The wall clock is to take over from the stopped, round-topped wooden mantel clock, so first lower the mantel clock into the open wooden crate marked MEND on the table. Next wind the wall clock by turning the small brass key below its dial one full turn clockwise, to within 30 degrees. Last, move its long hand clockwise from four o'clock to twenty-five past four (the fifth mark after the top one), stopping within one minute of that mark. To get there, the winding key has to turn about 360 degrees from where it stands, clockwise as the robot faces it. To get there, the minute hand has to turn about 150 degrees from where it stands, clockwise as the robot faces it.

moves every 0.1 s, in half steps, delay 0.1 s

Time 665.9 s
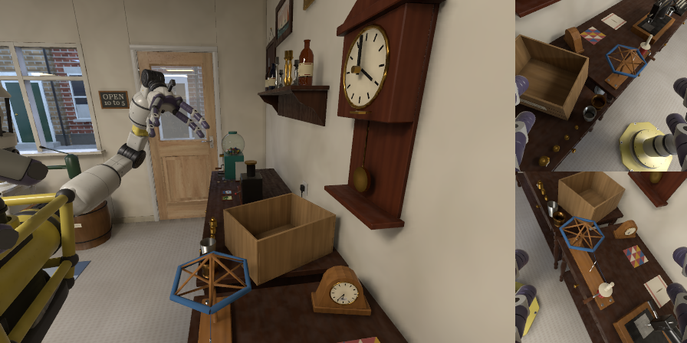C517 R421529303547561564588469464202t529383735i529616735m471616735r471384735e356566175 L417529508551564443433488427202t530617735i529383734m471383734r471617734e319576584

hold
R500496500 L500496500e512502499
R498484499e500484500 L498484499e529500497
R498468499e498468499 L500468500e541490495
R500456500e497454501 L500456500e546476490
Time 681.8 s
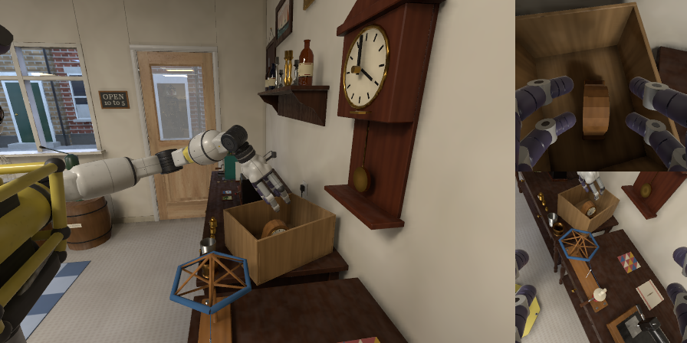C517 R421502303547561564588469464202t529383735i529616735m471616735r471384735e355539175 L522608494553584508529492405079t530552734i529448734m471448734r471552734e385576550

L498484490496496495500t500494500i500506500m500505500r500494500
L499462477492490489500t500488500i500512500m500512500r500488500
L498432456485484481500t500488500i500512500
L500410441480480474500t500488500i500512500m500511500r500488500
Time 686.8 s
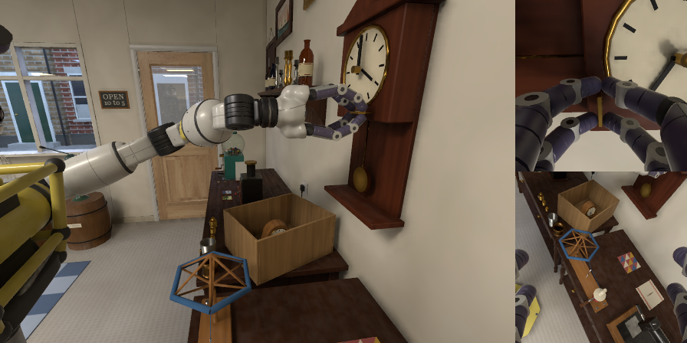C517 R421502303547561564588469464202t529383735i529616735m471616735r471384735e355539175 L571509428599500514501401490000t530512735i529489735m471485735r471515735e405538495

L501494498578500512500t500498498i500505497m500509498r500493497
L500494496594500515500t500499500i500502499m500504499r500494498e473432483
L500494496602500517500m500504499
L501494494602500517500
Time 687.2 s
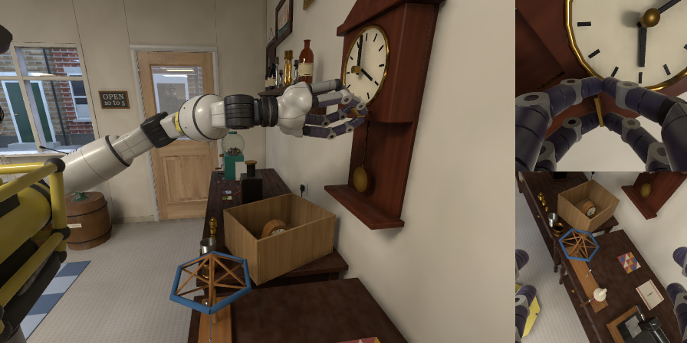C517 R421502303547561564588469464202t529383735i529616735m471616735r471384735e355539175 L571507427599499513509429430000t530512734i529489734m471487735r471516735e400525492

L501496494603498518500e469434464
L501496494604498517500
L501496494600498517500
L502498496591498516500
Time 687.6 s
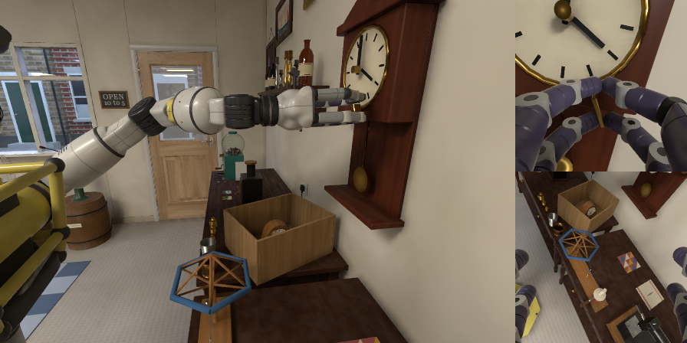C517 R421502302547561564588469464202t529383735i529616735m471616735r471384735e355539175 L572507425599499513513501401000t530512734i529489734m471487735r471516735e394513485

R500500500 L502498496585498515500
L500500496587500514500
L501502494594500515500
L500502496598498516500
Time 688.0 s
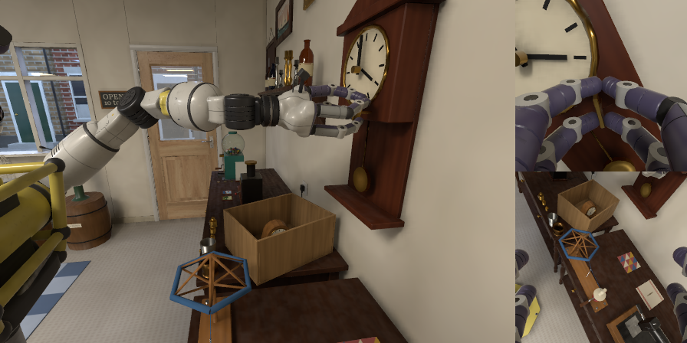C517 R421502302547561564588469464202t529383735i529616735m471616735r471384735e355539175 L572508424599499513510565425000t530512734i529489734m471487734r471517736e390505477

L498504495601498515500
L499504497601500515500
L499504497592500515500
L498502499573498511500e487484468
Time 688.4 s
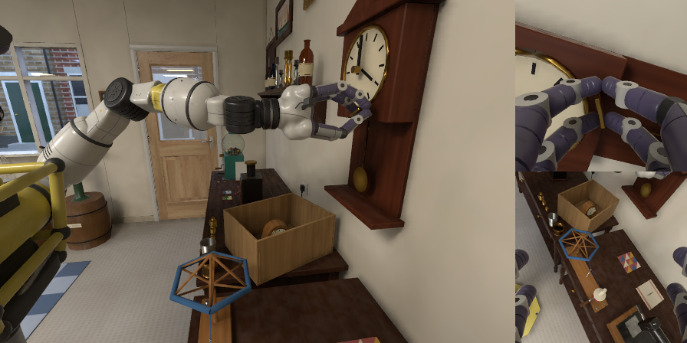C517 R421502303547561564588469464202t529383735i529616735m471616735r471384735e355539175 L572509423599499513502599489000t530512734i529489734m471488734r471517736e385498467

R500500500 L499502497552498509500e499500493
L500502500528498506500e505506507
L498500499512500504500
hold
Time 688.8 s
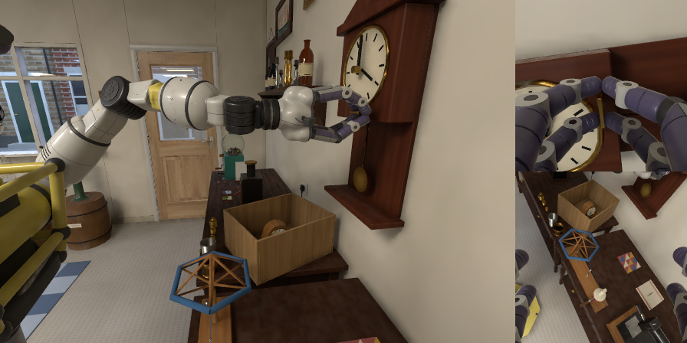C517 R421502303547561564588469464202t529383735i529616735m471616735r471384735e355539175 L572510423599500514498599516000t530512734i529489734m471488734r471517736e385498467

hold
hold
L499500497496500498500t500500499i500502499m500502499r500493497e505508507
L497500496492500498500t500504500i500496500m500497500r500498498e509512518
L488500496489500499500t500509500i500490500m500491500r500504498e505508525
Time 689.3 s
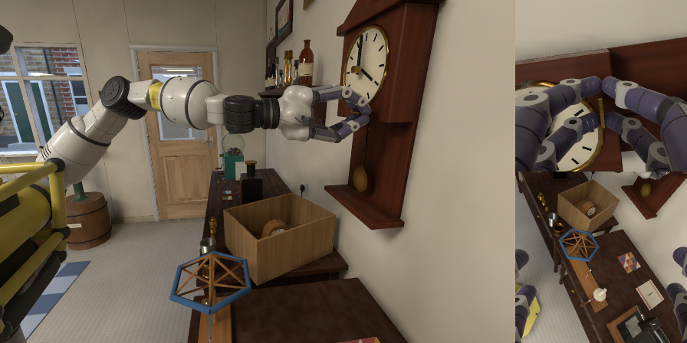C517 R421502303547561564588469464202t529383735i529616735m471616735r471384735e355539175 L572510423599500514498599513000t530512734i529489734m471488734r471517736e386500469

L478498495488500498500t500511501i500487501m500489500r500507499e498500529
L469498495488500498500i500490501r500508500e490492527
L470500498488500498500r500504500
L479502498480500496500
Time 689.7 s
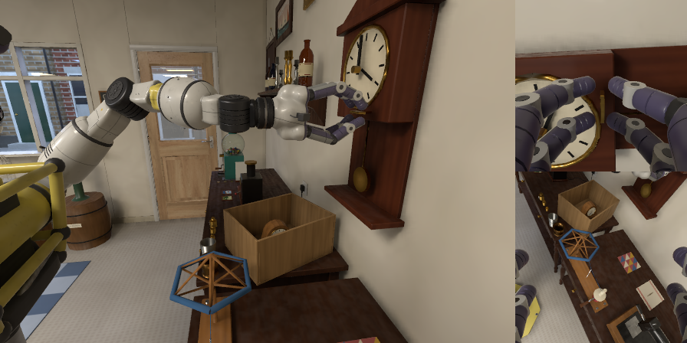C517 R421502303547561564588469464202t529383735i529616735m471616735r471384735e355539175 L567509422599500514499600504021t530524735i529477735m471477734r471524735e384498474

L489498499464500495500e499500515
L497496501437500491500e508512523
L499494502411500489500
L501496507399500485500
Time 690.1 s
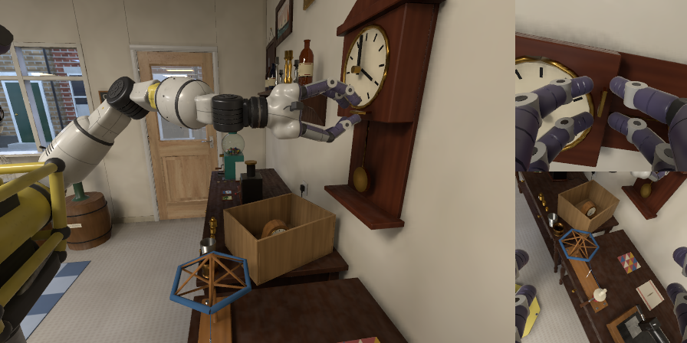C517 R421502302547561564588469464202t529383735i529616735m471616735r471384735e355539175 L564508421599500514504594467022t530524735i529476735m471476735r471524734e386501480

L502494510396500483500
L503494508396500483500e529554547
L502496510396500483500
L501498512397500482500
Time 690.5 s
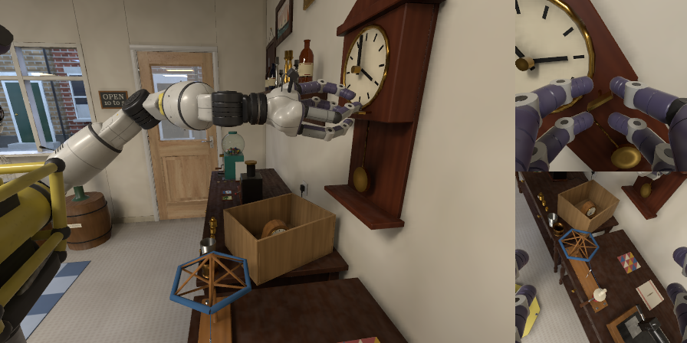C517 R421502303547561564588469465202t529383735i529616735m471616735r471384735e355539175 L564507423599502514512542410022t530524735i529476735m471476735r471524734e393512490

L501502512393500480500
L502504510397500482500e532568533
L502504510397500482500e531570528
L501506507395498481500e531576523
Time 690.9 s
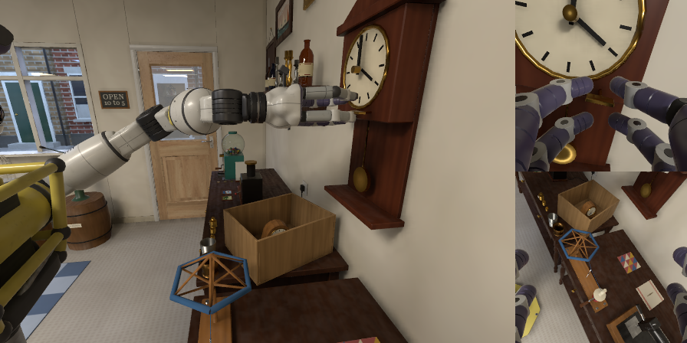C517 R421502303547561564588469465202t529383735i529616735m471616735r471384735e355539175 L563506425599502513513461409022t530524735i529476735m471476735r471524734e400527498

L503510508398498483500
L502510505398498483500
L502510505405498484500e529578504
L501508503426498486500e514540503
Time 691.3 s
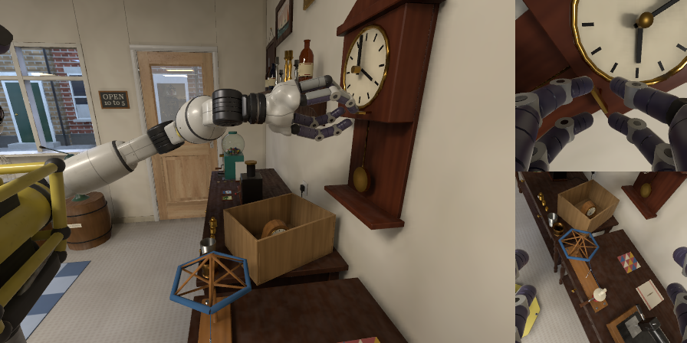C517 R421502303547561564588469464202t529383735i529616735m471616735r471384735e355539175 L563508426599502513507407463022t530524735i529476735m471476735r471524734e406543500

L502506501452498488500e497498505
L500502500479498493500
hold
L502504501500500500500
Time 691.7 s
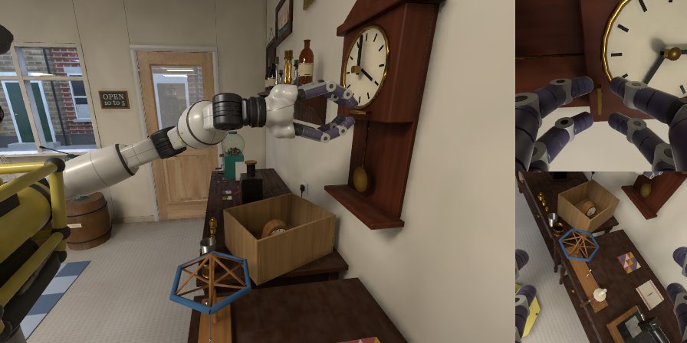C517 R421502303547561564588469464202t529383735i529616735m471616735r471384735e355539175 L563509427599500514501400494022t530524735i529476735m471476735r471524734e406543500

hold
L500500500
hold
hold
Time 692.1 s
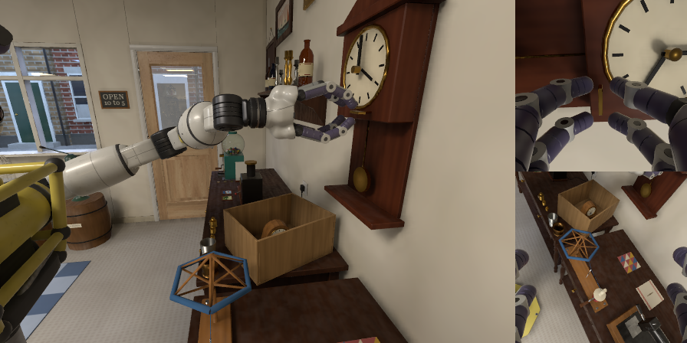C517 R421502303547561564588469464202t529383735i529616735m471616735r471384735e355539175 L564509427599500514501400494022t530524735i529476735m471476735r471524734e406543500

L498500499
L498498499
hold
hold
hold
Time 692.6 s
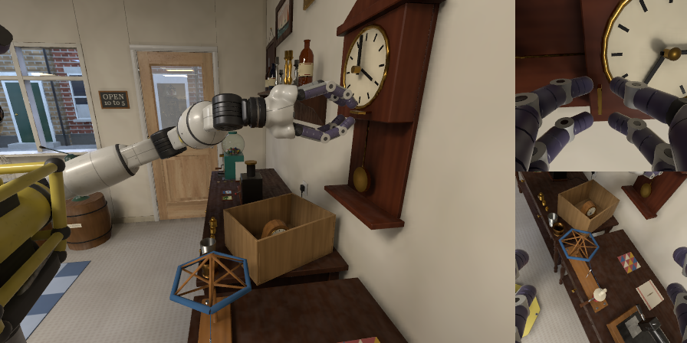C517 R421502303547561564588469464202t529383735i529616735m471616735r471384735e355539175 L563509426599500514501400494022t530524735i529476735m471476735r471524734e406543500

L510502503498500499500t500494500i500506500m500505500r500496500e497488496
L522504505e496482491
L531504505496500500500t500494500m500505500r500496500e497480485
L532502503t500494500i500506500m500505500r500496500e501490480
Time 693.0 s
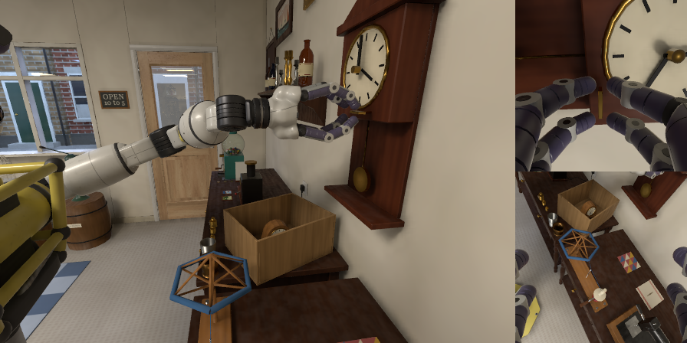C517 R421502303548561564588468464202t529383735i529616735m471616735r471384735e355539175 L568509428599500514501400496011t530518735i529481735m471480735r471520734e406540498

L524498501497502501500t500494500i500506500m500505500r500496500e503496486
L515500501t500494500i500506500m500505500r500496500
Lt500494500i500506500m500505500r500496500
L502502501503500499500i500505500m500501500r500496501
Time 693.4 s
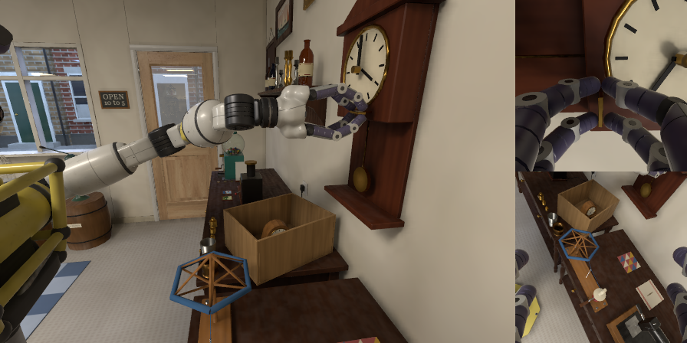C517 R421502303547561564588469464202t529383735i529616735m471616735r471384735e355539175 L572509428599501514501400497000t530511735i529487735m471485735r471516734e406540496

L500500500513500500500r500496500
L501498498528500503500t500497498i500504498m500504498r500498499
L501496498553500507500t500496498i500506497m500506498r500496498
L502494496578500512500
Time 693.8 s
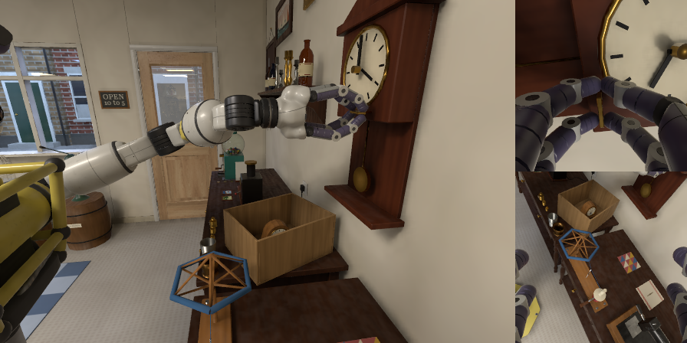C517 R421502303547561564588469464202t529383735i529616735m471616735r471384735e355539175 L572508428599499514503403474000t530510735i529488735m471487734r471517735e405536495

L500494496594500515500e473432483
L501494494600500517500
L500494491602500517500i500505498
L501498494601498519500e470436466
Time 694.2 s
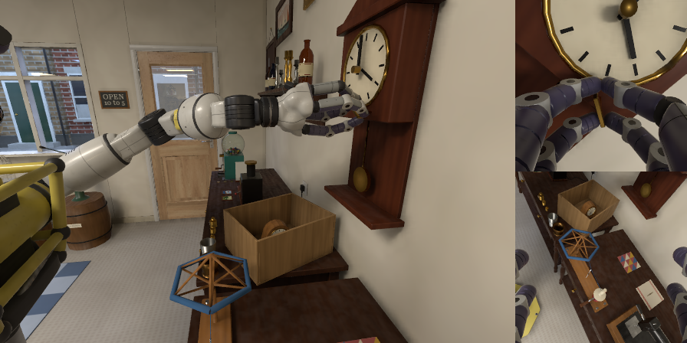C517 R421502303548561564588468464202t529383735i529616735m471616735r471384735e355539175 L572507426599498513510447416000t530510735i529489735m471487734r471517736e399523491

L502498492599498518500i500504498
L500498491602500517500t500497498r500494497e470442459
L501500494602500517500e470444455
L500502496598498516500
